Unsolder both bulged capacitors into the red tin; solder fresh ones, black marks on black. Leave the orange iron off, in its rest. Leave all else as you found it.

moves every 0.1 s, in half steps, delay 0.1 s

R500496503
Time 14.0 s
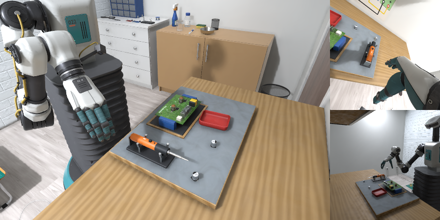C534 R452589364500600501567500426096t515488623i521606624m504606625r487607622l472604602e388602394

hold
Ri501500500r500489501l500498501
Ri502500500m501500500r500458494l502476507
Rm502500500r502436467l506446496
Rm502500500r503448447l507438468
Ri501500500r502476454l504461454
Rr501496475l502487462
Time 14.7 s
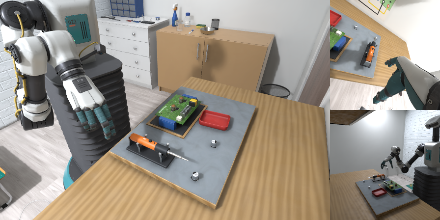C534 R452589364500600501567500426096t515488623i523606624m506606625r489543592l477551599e388602394

Rr500500493l500501483
hold
Rr500500498 B498502505
Rl501500499 B494507516
B487513533
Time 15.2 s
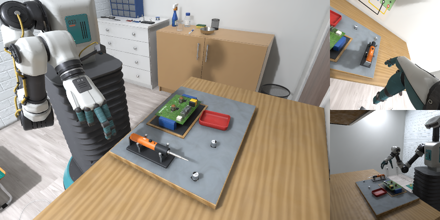C534 R452589364500600501567500426096t515488623i524605624m506606625r490540567l478539561e388602394

B481519549
B476523561
R500496506 B473527569
B470528574
B471528573
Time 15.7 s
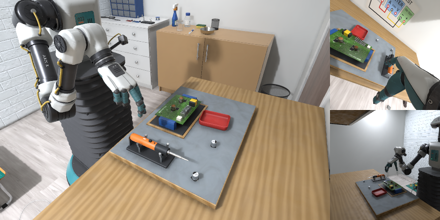C534 R472589390500600501579500439096t515488623i524605624m506606625r490540566l479539560e404602408

B473525568
B477522558
B482517546
B489512530
B495505514
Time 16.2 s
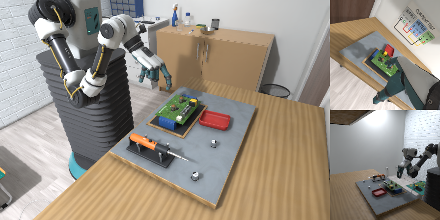C534 R490589426500600500591500458096t515488623i524605624m506606625r490540566l479539560e418602428

hold
hold
hold
hold
hold
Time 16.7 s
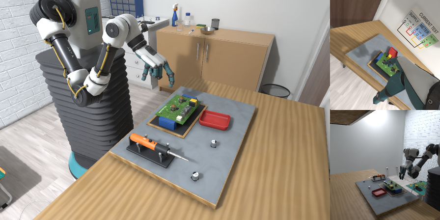C534 R491589429500600501592500460096t515488623i524605624m506606625r490540566l479539560e420602430

hold
hold
hold
hold
hold
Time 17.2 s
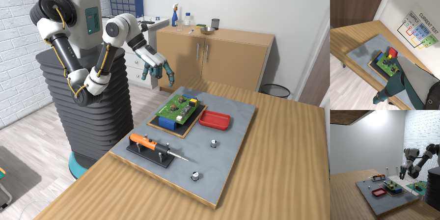C534 R491589430500600501592500460096t515488623i524605624m506606625r490540566l479539560e420602430

hold
R499498504503502500500
R499500504504504498500
R500502503507506498500
R500502503507506498500
R499504501508506500500
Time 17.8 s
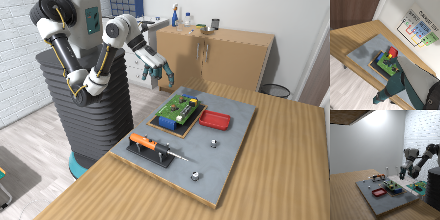C534 R491589430501600504591501458096t515488623i524605624m506606625r490540566l479539560e419602430

R499504501510508498500
R499506501513510498500
R500506503514512497500
R499506504516512498500
R497506503516514498500
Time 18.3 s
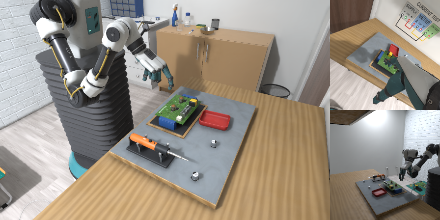C534 R491591430503599514587504451096t515488623i524605624m506606625r490540566l479539560e417602428

R497508503518516498500
R499510501521518498500
R499510501523518499500
R497508500524520501500
R496508502525522499500
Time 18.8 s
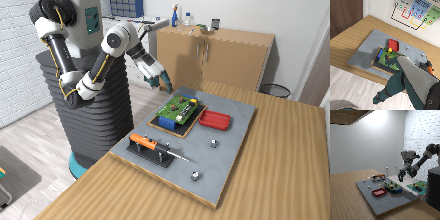C534 R491594431507595530580513441096t515488623i524605624m506606625r490540566l479539560e413602424

R494508500528524499500
R494508500530526501500
R494508497530528501500
R494508497531530502500
R493506496534530502500
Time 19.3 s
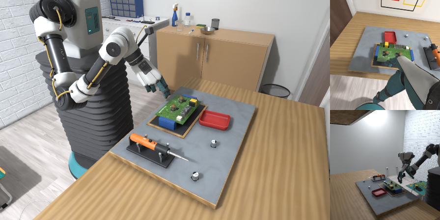C534 R490596431515586549565529430096t515488623i524605624m506606625r490540566l479539560e408601420

R491506495537532505500
R491504492538536506500
R491504489538538506500
R490502488540540507500
R490502485541542509500
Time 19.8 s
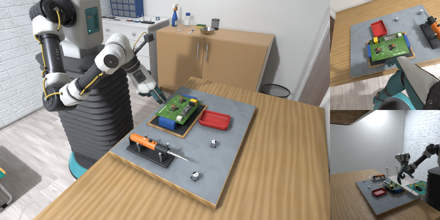C534 R489598429529568567543553427096t515488623i524605624m506606625r490540566l479539560e400599415

R490500482543544510500
R488498481544546511500
R488498478546548513500
R488496475546550516500
R486496471547552517500
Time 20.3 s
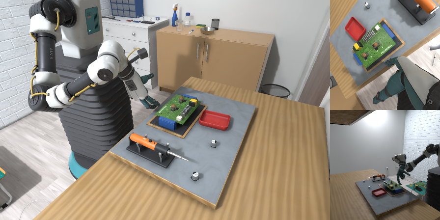C534 R487597424551546573510581442096t515488623i524605624m506606625r490540566l479539560e392595409

R484494468549554518500
R483492465550556520500
R483492462552556521500
R483492459552558524500
R483490457553560525500
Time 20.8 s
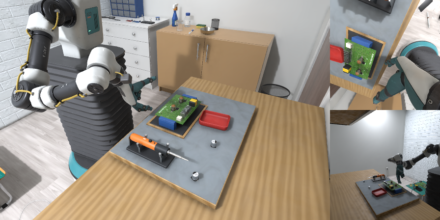C534 R485596415576529558477596483096t515488623i524605624m506606625r490540566l479539560e384589404

R482488455553560525500
R477488454555562527500
R476488453555562527500
R477486451556562528500
R479482450556562528500
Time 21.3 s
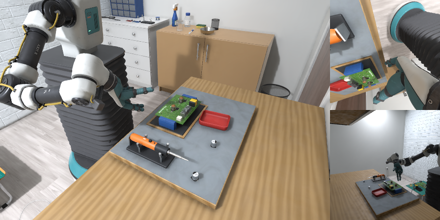C534 R481594402592528526463583542096t515488623i524605624m506606625r490540566l479539560e376582399

R482474450560564527500
R490460449566566521500
R514428453572566502500
R547394459567556473500
R570368467552544445500
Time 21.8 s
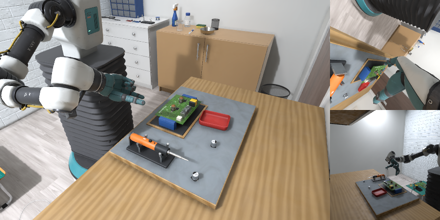C534 R480584388593536495490540591096t515488623i524605624m506606625r490540566l479539560e370573395

R574356468535536428500
R564356464522534424500
R548360455518536426500
R532372445518540434500
R519388436521544443500
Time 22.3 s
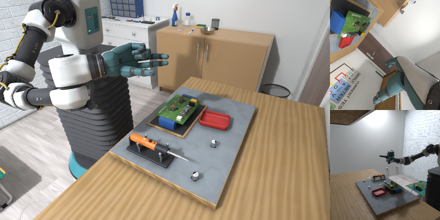C534 R495550376594487469532507594096t515488623i524605624m506606625r490540566l479539560e375578397

R509406429524546451500
R501428424526546458500
R496448422529546467500
R495472427533546476500
R495492432535542486500
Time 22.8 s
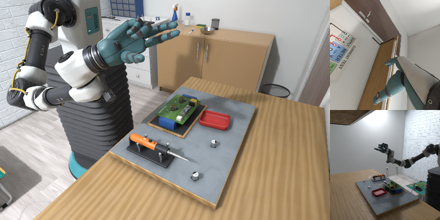C534 R495532356568471433561471574096t515488623i524605624m506606625r490540566l479539560e383586401

R500510442535538495500
R506524450537532502500
R512538461537526507500
R518550475539520514500
R521558490537516519500
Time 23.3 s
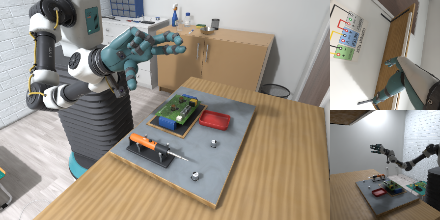C534 R495539341546495411577452543096t515488623i524605624m506606625r490540566l479539560e393591406

R524562504536508523500
R527566512533502526500
R527568518532498530500
R526568519529494533500
R523566516528488537500
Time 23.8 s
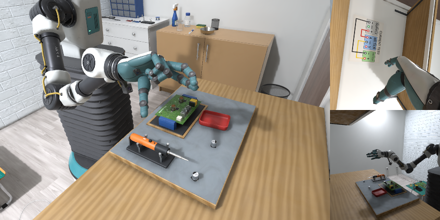C534 R501557342539530413588460526096t515488623i524605624m506606625r490540566l479539560e404594411

R517564508525484540500
R510558501521482542500
R501552496520480540500
R493546493517478538500
R487536493515476534500
